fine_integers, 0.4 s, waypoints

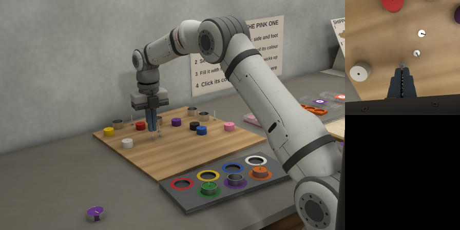R 726 15 60, 0 0 -100, -18 -98 0, 1. Base. Camera -315 558 529, 81 -48 -35, -53 -84 -6
72573,1456,6049,31264,-2830,10,138,0,0,0

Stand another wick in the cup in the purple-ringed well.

71607,1385,9688,31276,-2694,16,408,2,0,-2
